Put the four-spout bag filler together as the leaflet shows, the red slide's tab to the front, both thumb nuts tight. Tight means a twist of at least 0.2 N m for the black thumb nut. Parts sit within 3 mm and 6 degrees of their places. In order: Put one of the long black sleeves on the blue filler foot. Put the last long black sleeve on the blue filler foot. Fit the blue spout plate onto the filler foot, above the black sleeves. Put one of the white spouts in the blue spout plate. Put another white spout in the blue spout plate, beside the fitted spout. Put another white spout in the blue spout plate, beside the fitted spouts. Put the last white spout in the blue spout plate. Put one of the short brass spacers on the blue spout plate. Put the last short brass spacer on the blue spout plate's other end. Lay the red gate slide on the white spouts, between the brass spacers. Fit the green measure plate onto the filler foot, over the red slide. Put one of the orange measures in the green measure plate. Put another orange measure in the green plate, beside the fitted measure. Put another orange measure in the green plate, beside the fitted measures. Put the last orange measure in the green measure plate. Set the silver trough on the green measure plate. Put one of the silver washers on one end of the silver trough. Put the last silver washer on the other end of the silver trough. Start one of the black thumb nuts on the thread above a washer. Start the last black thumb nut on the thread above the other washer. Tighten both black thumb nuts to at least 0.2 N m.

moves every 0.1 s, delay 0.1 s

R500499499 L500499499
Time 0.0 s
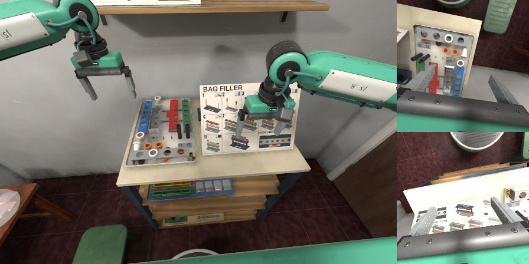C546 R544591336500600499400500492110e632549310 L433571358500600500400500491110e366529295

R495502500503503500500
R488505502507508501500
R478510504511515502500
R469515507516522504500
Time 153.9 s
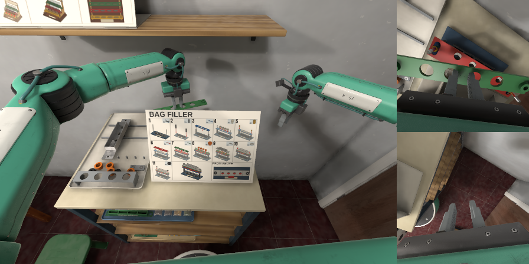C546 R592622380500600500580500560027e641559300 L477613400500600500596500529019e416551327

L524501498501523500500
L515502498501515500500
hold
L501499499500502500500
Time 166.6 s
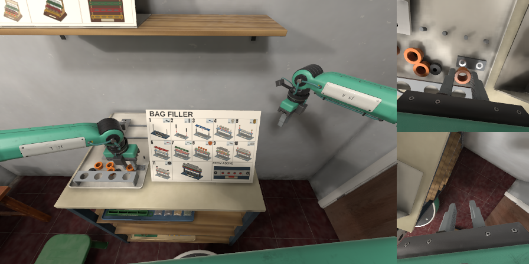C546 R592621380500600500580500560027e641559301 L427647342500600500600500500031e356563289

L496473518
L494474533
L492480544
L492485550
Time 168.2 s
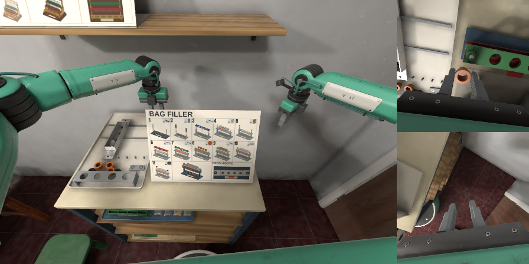C546 R592621380500600500580500560027e641559300 L456616392499600500600501499031e395551321

L554499495
L554499497
L554499501
L552499506501501499500
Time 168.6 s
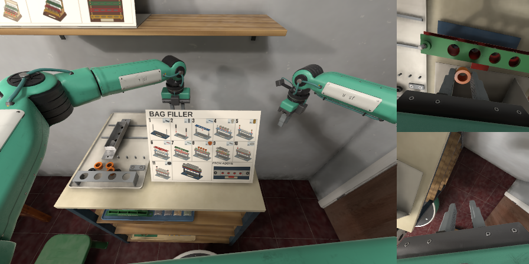C546 R592621380500600500580500560027e641559301 L479616391499600500600501499031e412552327

L548498514
L541499520
L528500518
L515501512
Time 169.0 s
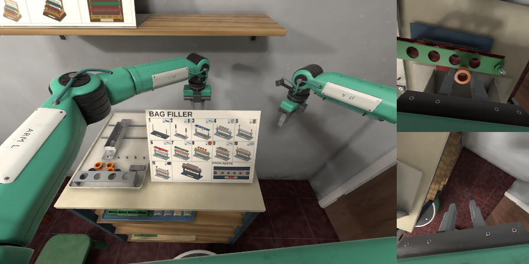C546 R592621380500600500580500560027e641559301 L499616396500600500600500498031e434554330

L504500506
L500500501
hold
hold
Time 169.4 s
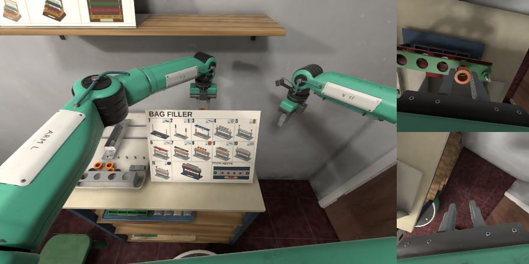C546 R591621380500600500580500560027e641559301 L504617400500600501600500499031e442555330

hold
hold
hold
L498499498
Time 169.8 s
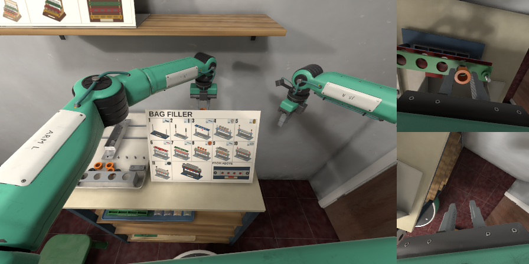C546 R591621380500600500580500560027e641559301 L504617400500600501600500498031e442555330

hold
hold
hold
L499503498
L498507498
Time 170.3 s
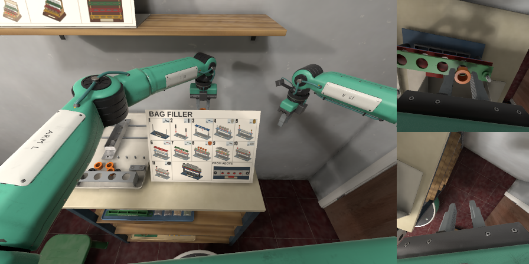C546 R591621380500600500580500560027e641559301 L504617400500600501600500498031e442555330

L498508498
L499506498
hold
hold
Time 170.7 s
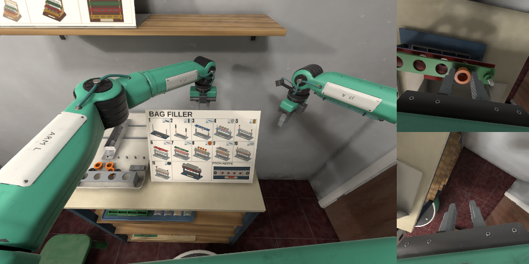C546 R591621380500600500580500560027e641559300 L503620400500600500600500498031e441557330

hold
L498501499
L498504499
L499506498
L499505498
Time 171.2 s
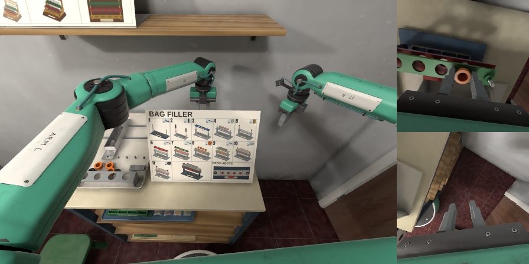C546 R591621380500600500580500560027e641559301 L503621400500600501600500498031e441558330

L499502498
hold
hold
hold
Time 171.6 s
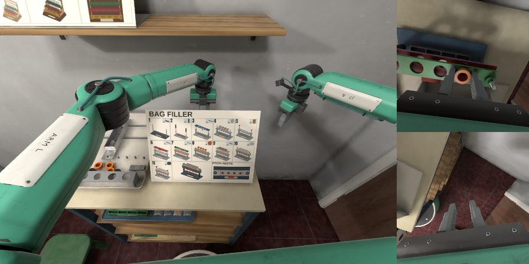C546 R591621380500600500580500560027e641559301 L503623400500600501600500498031e441558330

L499499499500500500510
L499499498500500500509
hold
hold
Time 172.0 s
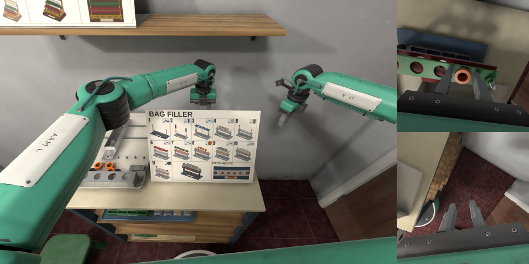C546 R591621380500600500580500560027e641559301 L503623400500600500600500498040e442559330

L498493499
L497483499
L489478498
L475483496
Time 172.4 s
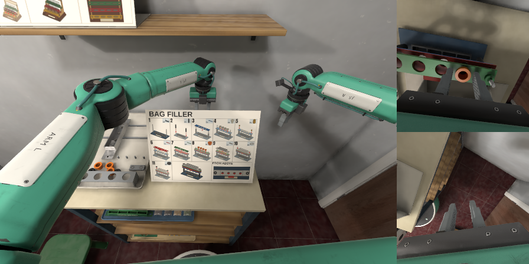C546 R591621380500600500580500560027e641559300 L503620400500600501600500498040e441557330

L460490494500500500503
L450496493
L445496493
L444494492
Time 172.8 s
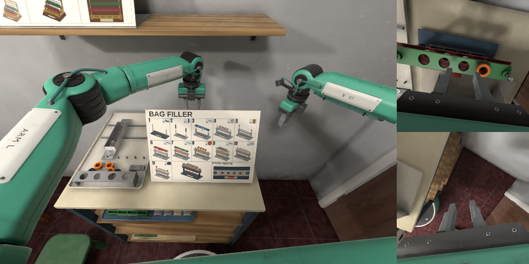C546 R591621380500600500580500560027e641559301 L489615398500600501600500498043e425553329

L445494490
L446497489
L446504488499499500500
L447513486499498500500e460502484
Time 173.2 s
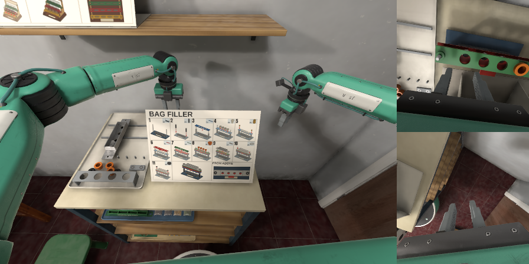C546 R592621380500600500580500560027e641559301 L466614395500600501600500498043e404551324

L449519484500495500500e462504483
L451520482500491500500e463507481
L452520479500488500500e463510479
L454519477500486500500
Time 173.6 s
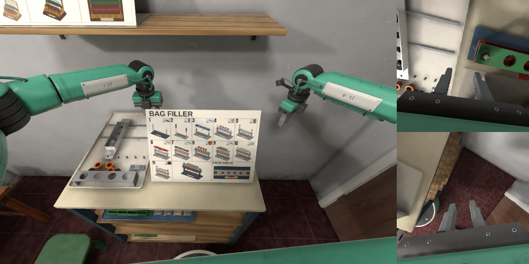C546 R592621380500600500580500560027e641559301 L445620388500600501600500506043e386552316

L455521473499485500500
L456522470499485500500
L459520468500485500500
L462519464500485500500
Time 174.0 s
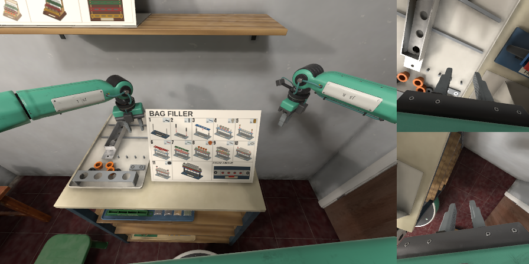C546 R592621380500600500580500560027e641559301 L426630378500600500596500527043e370556305

L465519461500485500500
L468519458500486500500
L471518457500487500500
L474517457499487500500e477503466
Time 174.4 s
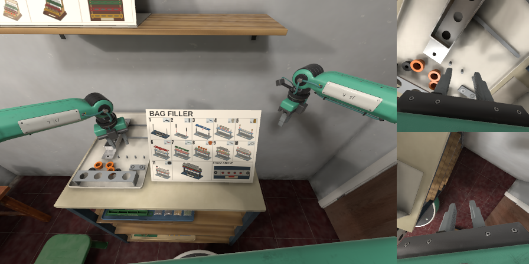C546 R592621380500600500580500560027e641559301 L411638362500600501588499547043e356559290

L480514463499489500500e482502471
L487511475500493500500e489502481
L494508485
L498503494499499500500
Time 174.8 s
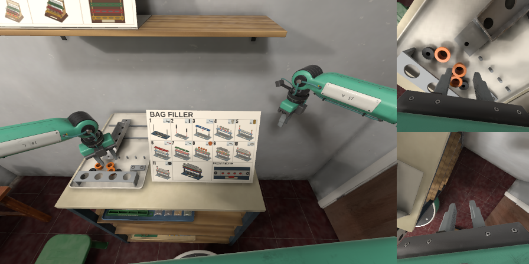C546 R592622380500600500580500560027e641559301 L402646348500600501580499560043e349561277

hold
hold
hold
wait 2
L501500500
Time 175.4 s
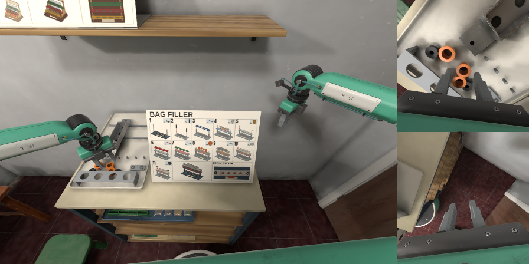C546 R592622380500600500580500560027e641559301 L402647346500600500579500561043e348561276

hold
hold
hold
L500504499
L500510500
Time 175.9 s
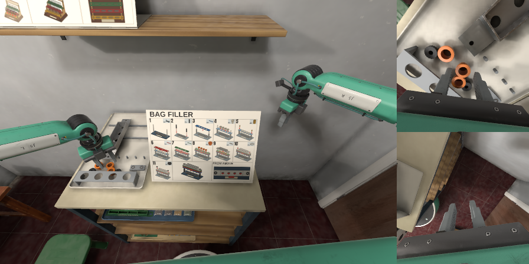C546 R592622380500600500580500560027e641559301 L402647346500600500579500561043e348561277

L500511500
L500508499
hold
hold
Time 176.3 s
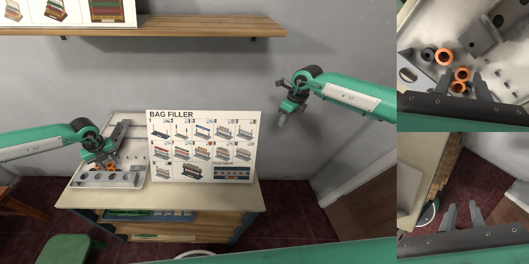C546 R592622380500600500580500560027e641559301 L402651347500600500579500561043e349563278

hold
L500499500500500500460
L500500500500500500460
L500500499501500500464
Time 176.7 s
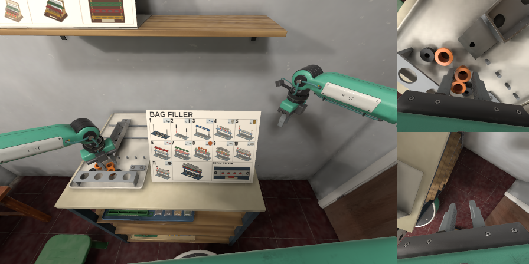C546 R592622380500600500580500560027e641559301 L402651347500600500579500561032e349563278

hold
L500499499500500500500
hold
hold
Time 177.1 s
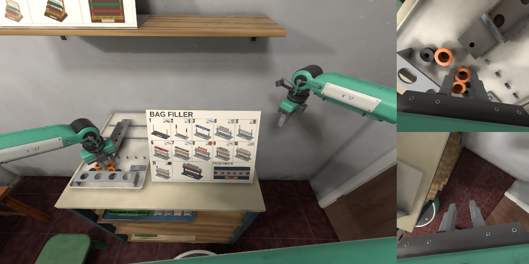C546 R592622380500600500580500560027e641559301 L402651347500600500579500561032e349563278

L500487499
L500475501
L501468511500503500500
L504470523500506500500
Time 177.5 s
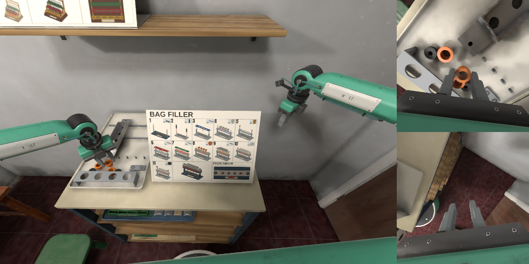C546 R592622380500600500580500560027e641559301 L402645347500600500580500561032e348562277

L507480538500510500500e518492531
L510489549500513500500
L515490552500516500500
L521486549501517500500
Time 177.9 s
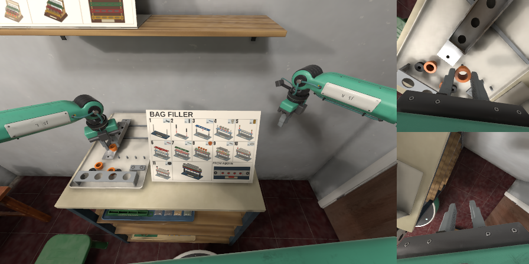C546 R592622380500600500580500560027e641559301 L405637365500600500588500547032e354558287

L528481543501518500500
L533479538501519500500
L538479532501520500500
L541479525501520500500
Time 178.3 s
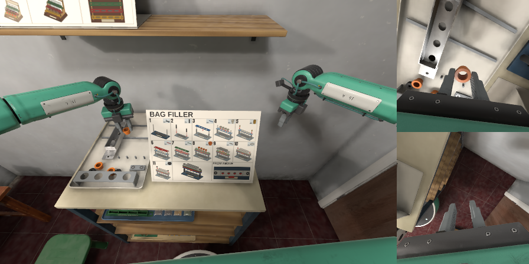C546 R592622380500600500580500560027e641559301 L417630383500600500598500521032e368557303

L545479518501519500500e535490526
L548479513501519500500e536489525
L551479509501519500500e536493523
L551479506500519500500
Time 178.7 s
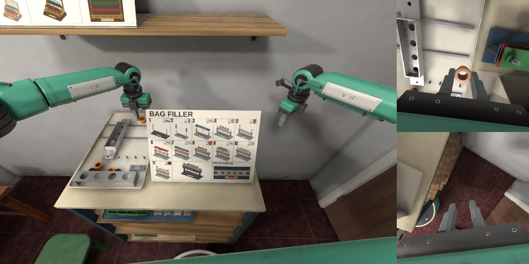C546 R592622380500600500580500560027e641560300 L437621390500600500600500493032e382554313

L551481504500519500500
L550482503500518500500
L549490502501518500500
L549497502501518499500
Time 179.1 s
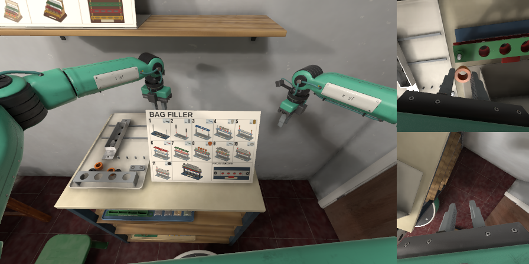C546 R592622380500600500580500560027e641559300 L459614393500600500594500466032e396551321

L549502504500518499500
L549503507500519500500
L548504510501519500500
L543504511501517500500
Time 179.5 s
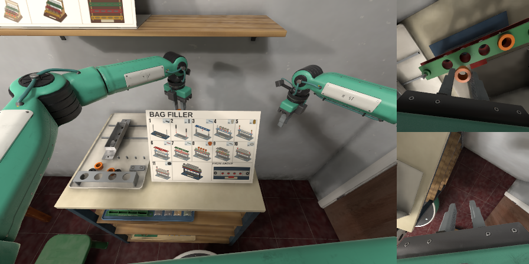C546 R592622380500600500580500560027e641559300 L480615396500600500581500441032e413552327

L531504509501513500500
L519503505501508500500
L507502502501504499500
L501500500
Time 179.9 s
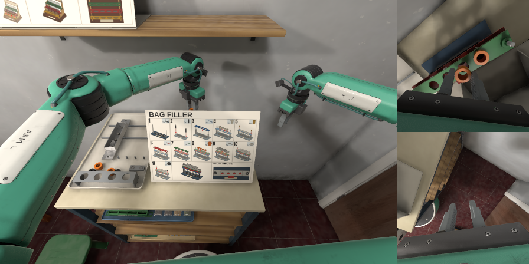C546 R591622380500600500580500560027e640559300 L492617399500600501570501429032e429555330

hold
hold
L500503498
L499508498
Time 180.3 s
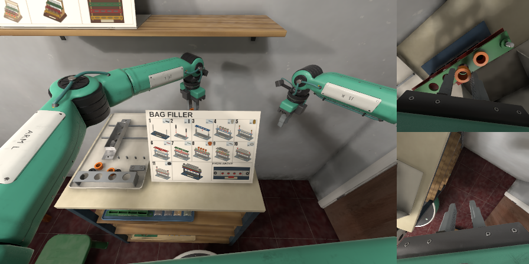C546 R592622380500600500580500560027e641559301 L492617400500600501570500428032e430555330

L499509498
L499506499
L499502499500500500500
L499500498
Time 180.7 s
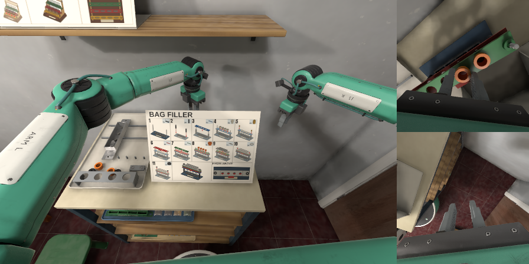C546 R592622380500600500580500560027e641559300 L492621400500600501570500428032e430557330

hold
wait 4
L498499498
hold
hold
